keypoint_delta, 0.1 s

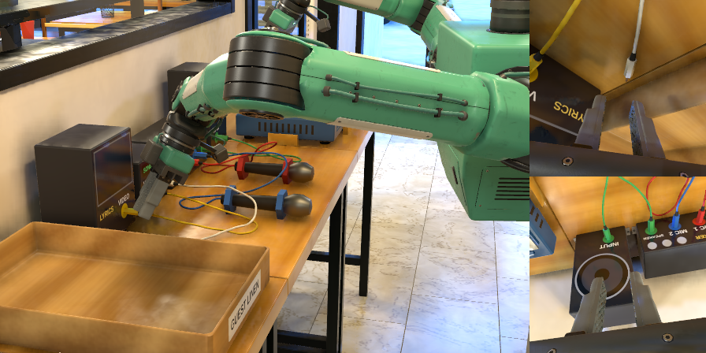R -3 287 1783, -48 87 12, -27 -1 -96, 25. L -211 461 1224, -47 86 -20, 39 0 -92, 25. Base. Camera 541, 0 31 95, 100 0 0

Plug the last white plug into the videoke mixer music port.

R500500500 L497532484503499496499499494 B500500500
